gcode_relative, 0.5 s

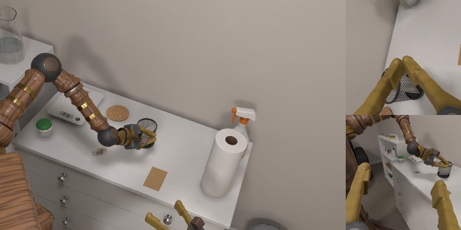R 464 -85 271, -26 96 -7, 93 23 -30, 100. L 607 299 127, 88 12 -46, -20 -78 -59, 0. Camera 107 -564 1212, 40 60 -69, 89 -43 15

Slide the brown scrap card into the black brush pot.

T2 G91 G1 X-5.0 Y-41.1 Z-31.0 A15.2 B4.5 C-11.8 S0.0
